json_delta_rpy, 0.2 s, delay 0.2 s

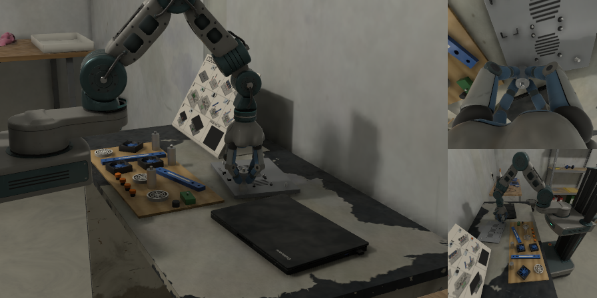R 558 -146 57, -1 0 -100, 25 -97 0, 20, tips 0 -20 156, 20 0 157, 0 19 157, -19 0 157. Base. Camera -310 -1392 641, 51 80 -32, 84 -54 1

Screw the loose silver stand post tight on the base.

{"arm": {"rotation": {"roll": 0.1, "pitch": 0.3, "yaw": -4.5}, "grip": 0.03, "index": {"index_x": 1.1, "index_y": 0.0, "index_z": 0.6}, "middle": {"middle_x": 0.0, "middle_y": -1.0, "middle_z": 0.0}}}
